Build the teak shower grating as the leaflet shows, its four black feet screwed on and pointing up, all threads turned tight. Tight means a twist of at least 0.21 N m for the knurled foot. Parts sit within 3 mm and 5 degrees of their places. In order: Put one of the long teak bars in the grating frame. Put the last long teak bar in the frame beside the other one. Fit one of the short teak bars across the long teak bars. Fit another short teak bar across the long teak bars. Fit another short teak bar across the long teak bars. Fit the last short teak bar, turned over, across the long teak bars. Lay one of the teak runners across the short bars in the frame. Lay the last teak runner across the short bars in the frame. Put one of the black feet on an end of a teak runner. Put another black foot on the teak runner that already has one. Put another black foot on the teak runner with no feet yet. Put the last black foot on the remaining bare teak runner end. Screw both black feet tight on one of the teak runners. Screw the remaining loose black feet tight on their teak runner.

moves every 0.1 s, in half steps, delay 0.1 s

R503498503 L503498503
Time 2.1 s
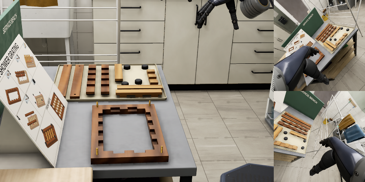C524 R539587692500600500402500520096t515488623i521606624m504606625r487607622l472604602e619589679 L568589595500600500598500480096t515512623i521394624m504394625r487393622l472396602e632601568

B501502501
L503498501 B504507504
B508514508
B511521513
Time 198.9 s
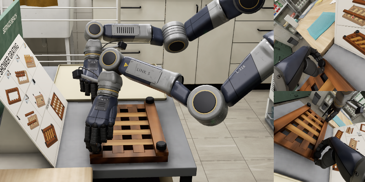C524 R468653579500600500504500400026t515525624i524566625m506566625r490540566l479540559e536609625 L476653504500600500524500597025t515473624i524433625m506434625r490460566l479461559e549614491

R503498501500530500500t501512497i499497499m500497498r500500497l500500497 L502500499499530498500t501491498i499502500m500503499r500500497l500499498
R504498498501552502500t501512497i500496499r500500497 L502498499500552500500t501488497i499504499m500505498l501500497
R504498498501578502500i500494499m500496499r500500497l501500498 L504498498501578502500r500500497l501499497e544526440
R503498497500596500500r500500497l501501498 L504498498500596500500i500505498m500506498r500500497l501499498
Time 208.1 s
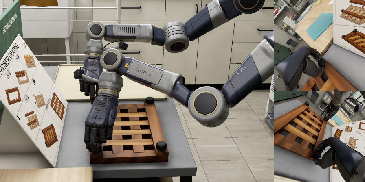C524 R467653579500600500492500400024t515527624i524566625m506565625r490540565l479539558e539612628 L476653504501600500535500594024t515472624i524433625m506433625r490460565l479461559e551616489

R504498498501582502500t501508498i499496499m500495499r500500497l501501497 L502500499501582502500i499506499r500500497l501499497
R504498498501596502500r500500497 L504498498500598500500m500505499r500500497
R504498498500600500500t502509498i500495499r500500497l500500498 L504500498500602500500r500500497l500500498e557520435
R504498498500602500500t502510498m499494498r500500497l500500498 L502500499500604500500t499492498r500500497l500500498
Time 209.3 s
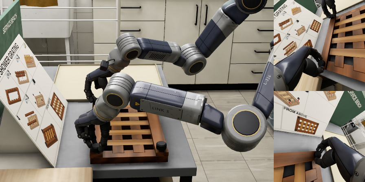C524 R468653579500600499421500562023t515527624i524565625m506565625r490541557l478542551e548625611 L476653503500600499557499418023t515472624i523434625m506434625r490459557l478458552e562611461

R502496499502582499500t500502500i500499500m500499500e452456442 L503498503503582501500t500498500i500501500m500501500r501500500
R502496499502560499500t500499500i500501500m500501500l500500501 L503498503503560501500t499501500i500499500m500499500l500501501
R504496498502530499500t500498500i500502500m500502500 L503498503500530500500t499502500i500497500m500497500r500501501
R504498500501502497500t501497500i500504500m500503500 L505498502498504501500t500503500i500496500m500496500
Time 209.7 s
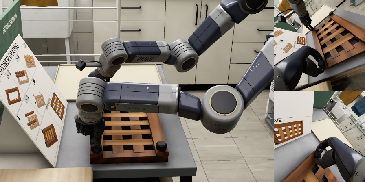C524 R467653579499600500456500590027t514525624i524567625m506567626r490542557l478542551e541619602 L475653504500600500515500401026t515474624i524432625m506433625r491459557l478459552e552603467

R503498501499474498500t500496500i500504500m500503500 L505498502498476501500t500503500i500496500m500496500
R503498501500450500500t500497500m500503500 L503498501500450500500m500497500
R503500503500428500500i500502500m500503500r500500502l500500501 L502498499500424500500t500502500r500500503l501501502e555538470
R503500501500412500500t501499500r500499506l501498505 L503498501500408500500t500502500m500499500r500501504l501502503
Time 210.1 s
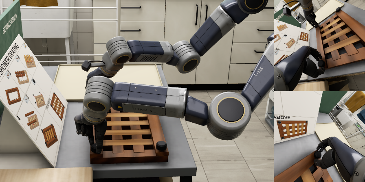C524 R467653579500600500428500569034t514522624i524571625m506571625r490542557l478542552e546624609 L476653503501600500548499412033t515477624i524428625m506428625r491460558l478460553e560609462

R504500500500406500500i500501500l501499503 L503498503501406502500l501501505
R503498501500406500500r500500503l501497504e537518556 L502498504501406502500r499499504
R501498502500408500500i500501500r500500502l501498503 L502498504500406500500r499499504l500500503
R501500502500408500500r500499503 L501498502500406500500
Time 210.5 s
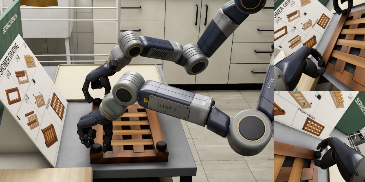C524 R468653579500600501400500506035t515522624i524572625m506572626r490541563l479539557e554628621 L476653504500600500593500465035t515478624i524428625m506428625r490460564l479461558e569617462

R503502501499406498500r500500502l500500502 L501500502500404500500r500500502l500500501
R501500502497402499500r500500502 L500500500499400498500l500500501
R502500504498400501500m501500500 L502500499499396498500e455500552
R502498504500398500500 L502500499497396499500
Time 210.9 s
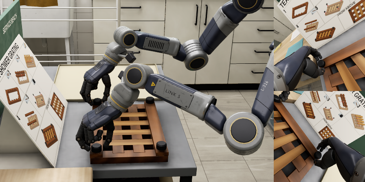C524 R468653579500600500422500438035t515522624i524572625m506572626r490540566l478538559e553625629 L476653504500600501593499537035t515478624i524428625m506428625r490460566l478461559e565621471

R501498502499398498500 L500498500497396499500
R500498500499398498500m500499500 L502500499499396498500m500501500e433470572
R502498499498410501500t500502500m500498499 L504500498499408498500t500497500i500501500
R504496498498428501500t501507499i499497500m500496499r500500499l501501499 L504498500497426499500t501493499i500503499m500503499r500500498l501500498
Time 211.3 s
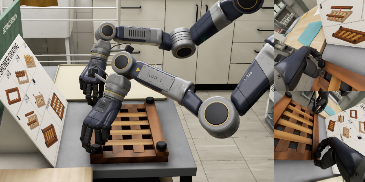C524 R467653579500600500484500401035t515522624i524572625m507571625r490540566l478539559e540613629 L475653504500600500543500590034t515478624i524428625m506429625r490460566l478461560e552616485

R504496498500454500500t500502500i499500500m500499500r500500501l500501500 L505498502499452498500t500498500i500501500m500501500r500500501l501500500
R504496498500480500500t500505500i500497500m500497500r500500499 L504498500500480500500t500495499i500503500m500503499r500500499l500500499
Rt500501500i501500500m499500500r500500501l500500501 Lt500501500i500499500m500500501r500500501l500500501
Rt500499500i500499500m500501500 Lt500503501i500500501
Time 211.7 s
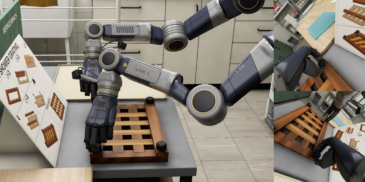C524 R467653579500600500505500400028t515526624i524570625m506568625r490540566l478539559e536608627 L476653504500600500523500597027t515473624i524431625m506431625r490460565l478461559e549614491

Rt500498500
Rt500498500
Rt500499500
hold
L501498497
hold
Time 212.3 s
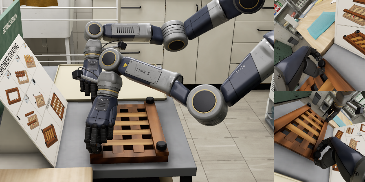C524 R467653579500600500505500400031t515523624i523570625m507570625r490540566l478539560e536609626 L476653504500600500523500597031t515477625i524430626m506430626r490460566l479461560e549614490

hold
Lt500498500i500503500m500501500
Rt500505500i500496500m500496500 Lt500497499i500503499
R503498501500502500500 L504500500500502500500t500492499i500505499m500504499r500500499l500500499
Ri500496500m500496500 Lt500499500i500502500m500501500r500500501l501500500
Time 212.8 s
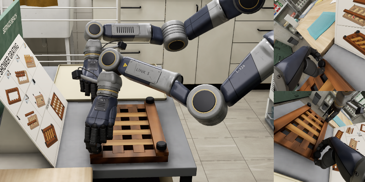C524 R467653579500600500505500400027t515525624i523568625m507568625r490540566l478539560e536609627 L476653504500600500523500597027t515475624i524433625m506431626r490460566l479461560e549614490

R504500498500506500500t500502500i500501500m499500500r500500499 L504498498500506500500t500496499i500503499m500502499r500500499l500500499
R504500498500526500500t501506498i500498499m500499499r500500498l501500498 L504498498500526500500t500492498i499506499m500503499r500500497l500500498
R504498498500548500500t501511497i500496499m500497498r500500497 L502500499500548500500t501491498l501500497
R504498498501572502500r500500497l501500497e550548525 L502498499500572500500t500490498i499506499m500503499r500500497l501499497e539522444
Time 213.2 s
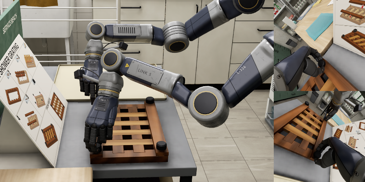C524 R467653580500600500490500400024t514527624i524567625m506566625r490540565l479539558e540613629 L476653504500600500537500593023t515472624i524434626m506434625r490460564l478461558e552616486

R504498498501592502500t502510498i499495499m500495499r500500497 L504498498500592500500t500492498r500500497
R503498497500600500500r500500497l501500498 L504500498500602500500t500493499l500500498e560522431
R503498497500602500500r500500497l500500498 L504500498502602499500t500492498r500500497l500500498
R503498497500602500500t503510498r500500497l500500498 L502500499502602499500t500491498i499507498m500503499l500499498e549504442
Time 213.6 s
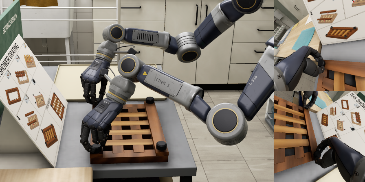C524 R468654580501600500430501429023t513527624i523566625m507566625r490540561l479539556e553624630 L476653504501600499588500548023t516472624i524434626m506434625r490460561l479460555e564621472

R503498497500600500500l500500498 L502500499501602502500t500490497m500504499r500499497l500499498
R503498497501598502500r500501497l500501498 L502500499501600502500l500499498
R501498497503598501500 L502500499502598499500l500499498
R501498497502596499500 L502500499502596499500r500499499
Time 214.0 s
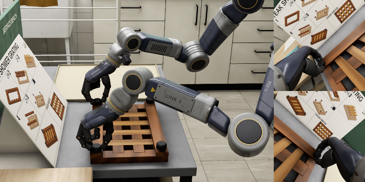C524 R468654580500600499400500496023t513528624i523566625m507566625r490540558l479540553e555628622 L476653504500600499597500475022t515472624i523434626m506434625r490459557l478459552e569618462

R501496497500594500500t504510497r500501499l500501499 L502498499502594499500
R501496497503594501500e451470445 L502498499500596500500
R502498499503596501500t504510498 L503498501500598500500
R502496499502586499500t501505499i500498499m500498499 L503498501500586500500t500495499i500503499m500502499
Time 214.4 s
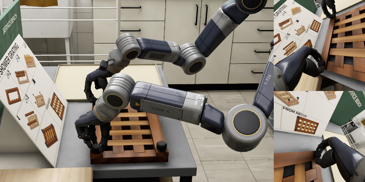C524 R468654579500600500422500562023t515528624i523566625m507566625r490541557l478541552e546624610 L476653503500600499556499417022t515472624i523435625m506434625r490458557l478458551e560609461

R502496499502570499500t499500500i500501500m500501500 L501498502503570501500t500501500i500499500m500499500
R502496499502544499500t499499500i500502500m500502500l500499501 L503498503501544502500t500502500i500498500m500498500
R503496501t500497500i500503500m500503500 L503498503t500502500i500497500m500497500
R503496503500488500500t501496500i500504500m500504500 L503498501500488500500t499503500i500496500m500496500
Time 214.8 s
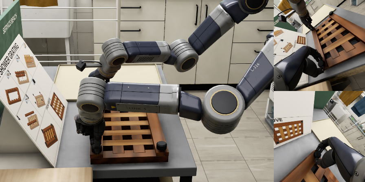C524 R467653579500600500455500589027t513526624i524568625m507568625r490541557l478541552e541619602 L476653503500600500516500401027t516475624i524433625m506433625r490458557l478458551e552603466

R503498503500464500500 L503498501500462500500t499503500e526516480
R503500501499438498500m500503500r500500503l501499502 L504498500500438500500i500497500m500498500r500500501l500500501
R503500501499416498500t501499500r500499504l501498503 L503498501500418500500i500498500m500499500r500502503
R503500501500408500500t501499500i500501500l501499505e541530565 L503498503500406500500t500501500m500499500r500501506l501502505
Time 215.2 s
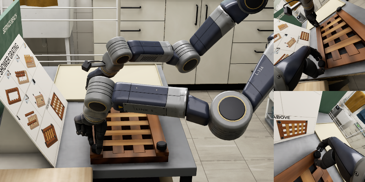C524 R467653579501600500428501569034t514522624i524571625m507572625r490541559l478539554e547624611 L476653503500600500549500413033t515477624i524429626m506429625r490459557l478458552e562610460

R503498501500408500500r500499505 L503498503500406500500l500501503
R503500501500408500500l500501503 L502498504500406500500r500500503l501503504
R501500502498408501500r500501503l500500502 L501500502500406500500m500499501r500500502l501502503
R501500502498406501500r500500502 L501500502500406500500r500500502
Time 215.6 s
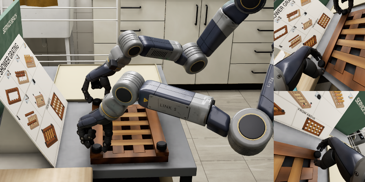C524 R468653579500600500400500506035t515522624i524572625m507572625r490540564l479539558e555628622 L476653504500600500594500465035t515478624i524428626m506428625r490460563l479461556e569618462

R503500501500404500500e495484545 L501498502500402500500t500501500r500500502e478514540
R502500504500400500500 L500498500498398501500r500500502l500499501
R500498504500400500500 L500500500497396499500
R501498502499400498500 L502502499499396498500l500499501e439486565
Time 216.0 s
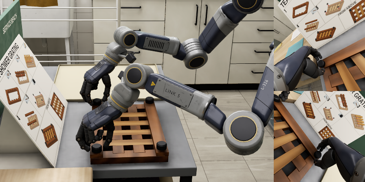C524 R468653579500600501422500437035t515522624i524572625m507572625r490540566l479539559e552623631 L476653504500600500593500538036t515479624i524428626m506427626r490460565l479461558e563620472

R501498502499398498500 L502500499499396498500
R502498499497402499500t500502500i500498500m500498500 L502498499499402498500i500501500m500501500l500500501
R504496498498418501500t501504500i500499500 L504498500499418498500t501496500i500503500m500503499r500500499l500500499
R504496498498440501500t500502500i500498500 L504498500497438499500t500498501i500502500r499500500l500500501
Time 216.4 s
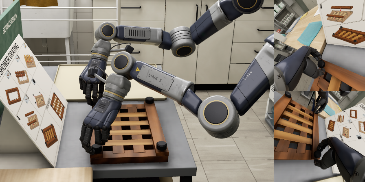C524 R467654579500600500484500401034t515523624i524571625m507571625r490540566l479539559e539611629 L475653504500600501543499590035t515479624i524428626m506428626r490460566l479461559e551615486

R504496498500468500500t500503500m500498500 L504498500498468501500t500496499i500502499m500502499l501500500
Rt500499500i500501500m499500500 L504498500500490500500t500500499i500501500m501500500r500500501l500500501
R504498498500498500500t500503500i500499500m500498500 Lt500501500m500500501
Rt500499500i500499500m500500501 Lt500501501
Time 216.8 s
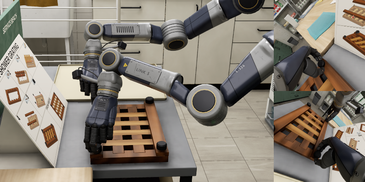C524 R468653579500600500505500400030t515525624i524571625m506570625r490540566l479539559e536608627 L476653504500600500522500597030t515475623i524431625m506430625r490460566l479461560e549613490

Rm500501500
Ri500497500m500495500 Lt500496500i500505500m500505500
R503500501500502500500i500496500 L502500499500502500500t500495500m500506500
Rt500499500 Lt500496499i500502499m500502499r500500499l500500499
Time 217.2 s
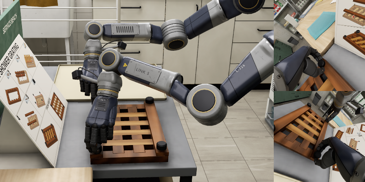C524 R467653579500600500505500400027t515524624i524567625m506566626r490540566l479539559e536608627 L476653504500600500523500597025t515474624i524434626m506433626r490460566l479461560e549613490

R504498500501502502500t500501500i500501500m500499499 L504498500500502500500t501493498i499503499m500502498r500500497l500500498
R503500501501508502500t501506499i500499499m500497498r500500499l500501499 L503498501500508500500t501489497i499504498m500504497l501500497
R503500501500528500500t501510498i499497499m500495498r500500497l501500497 L502498499500528500500t501491498r500500497e511506474
R503498501500550500500t500507499i500498500m500496499l501501497 L504498498500550500500t500493498i500505499m500504499r500500497l501499497
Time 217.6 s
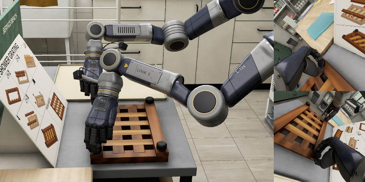C524 R467653579500600500495500400025t515527624i523566625m507566625r491540564l479539558e538611629 L476653504500600500533500595023t516472624i523434625m506434624r490460563l479461557e550614487

R504498500500576500500i500498500r500500497 L504498498500576500500r500500497
R504498500500594500500m499495498r500500497l500500498 L502498499500594500500r500500497l500500498e554524434
R504498498500600500500t501505499l500500498 L502498499500600500500i499504499r500500497l500500498
R502498499500602500500t502506499i499497499m500494498r500500497l500500498 L502498499500602500500t499491498l500500498e555510435
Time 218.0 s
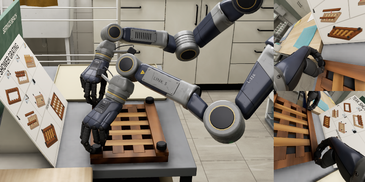C524 R468653579500600500435500424024t514527624i524566625m506567625r491540561l479539555e551622632 L476653504501600499583500555023t516472624i524434625m506434625r490460560l479460554e561619474

R502498499500602500500t502507498m500494498l500501498 L502498499503602501500t499490498i499505499r500499497l500499498
R502498499500602500500t501508498i499496499m500493498r499501497l500501498 L502498499503600501500m500504499l500499498
R502498499500598500500l500501498 L502498499500598500500e517478454
R502498499502594499500t501509498m500492498 L502498499500594500500r499499499l500499499
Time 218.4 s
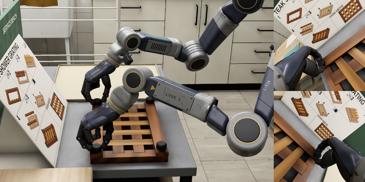C524 R468653579500600499401500489024t515527624i523566625m506566625r490541557l479541552e555628625 L476653504500600499599499483023t515472624i524434625m506434625r490459557l478459552e569618462

R502498499502594499500r500501499l500501499e466488456 L502500499502592499500
R503498501502594499500l500501499 L502498499502592499500
R503498501502594499500 L502498499502594499500r500498499
R502498499502596499500m499493497r500501499 L502498499502596499500t500491498r500499500
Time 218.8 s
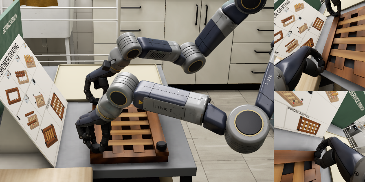C524 R468654579500600499417500556024t515527624i523566625m507566626r490541557l478542551e548625614 L476653504500600499565499424023t515471624i524434625m506434625r490458556l478458551e563610459

R502498499502586499500t501504499i500498500m500497499r500501500 L503498501500586500500t500496499i500503499m500502499
R503496501500570500500t499500500i500501500m500501500r500499500 L503498501500570500500t500501500i500500499m500500499r500501500
R503496501500544500500t500498500i500502500m500502500r500499500 L503498501502544499500t500502500i500498500m500498500r500501500
Rt500497500i500503500m500503500 Lt500503500i500497500m500497500
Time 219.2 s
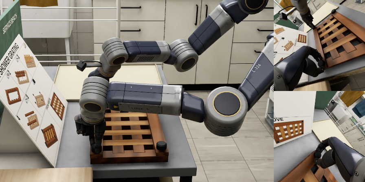C524 R467653579500600500456500590026t514526624i523567625m507568626r490541556l478542551e541618602 L476654503500600500519500402025t515473624i524433625m506433625r490458556l478458551e553603465

R504498500500488500500t501496500i500504500m500503500 L503498503500488500500t499504500i500496500m500496500
R504500500500462500500t500498500i500502500e514516533 L503498503498464501500i500496500e528516479
R503500503500438500500t500499500i500501500m500503500r500500502l500499501 L504498500498438501500t500503500m500498500r500501502l500500503
R502500504500416500500t500499500i500501500r500499503l501497503 L503498501500416500500r500501506l500501503
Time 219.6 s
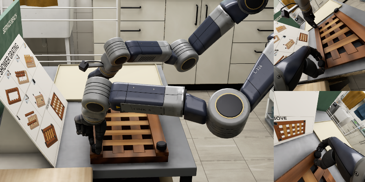C524 R468653579500600500435500576033t515523624i523570625m507571626r490541557l478542551e544622608 L476653503500600499543499410033t515477624i524428625m506429625r490459557l478458552e558607461

R503500501500406500500i500502500r500499507l500499504 L502498504500408500500l501502506e555548492
R503498501498406501500l500499503 L502498504501406502500t500501500
R501498502498408501500l500501504e534514555 L501498502501406502500r500500502l500500503e531542517
R501500502500406500500r500500502 L501498502500406500500r500500502l500500502
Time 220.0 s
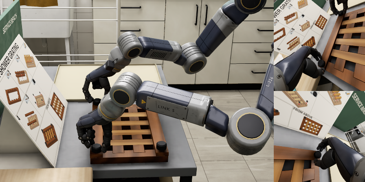C524 R468653579500600500401500515035t514522624i523572625m507573626r490540563l478540556e553628621 L476653504500600500591500458035t515478624i524428625m506428625r490460563l479460557e569617461

R501500502500402500500r500500502 L501498502500402500500r500500502
R501500502500400500500l500500501 L501500502500400500500r500500502
R501498502500400500500r500500502l501499502 L502500499499398498500r500500502l500501501
R501498502499398498500 L502500499497396499500e447492555
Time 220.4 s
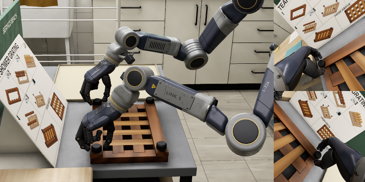C524 R468653579500600501417501444035t514522624i523572625m507573626r490540565l478540558e553625630 L476653504500600501595500531035t515478624i524428625m506428625r490460565l478461559e566622471

R501498502497398499500 L502500499497396499500
R501498502497398499500 L502498499499398498500
R502498499499404498500i500501500m500499499 L503500501499404498500l501500500
R504496498500420500500t501504500i500499500m499497499r500501499 L503500501499420498500t500495500i500502500m500501500r500500499l501500499e445464560
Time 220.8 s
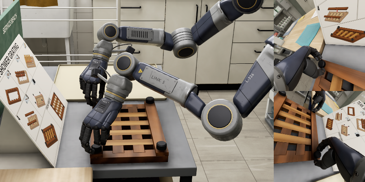C524 R467654579501600501478501402035t514522624i523572625m507572626r490540566l479540559e541614631 L475653504500600500548500588035t515478624i524428625m506428625r490460566l478461560e554617485

R504496498498442501500t501502501i500498501 L504498500499442498500t500501500i500499500m500499500r500501500l501500500
R504496498498470501500t501503500i500499500m500498500 L506496500500470500500t500496500i500502500m500501500r500500499
Rt500499500m500500501 L504498500500490500500t500501500i500499500m500499500r500500501
Ri500499500r500500501 Lt500496500i499502500m500502500r500499500
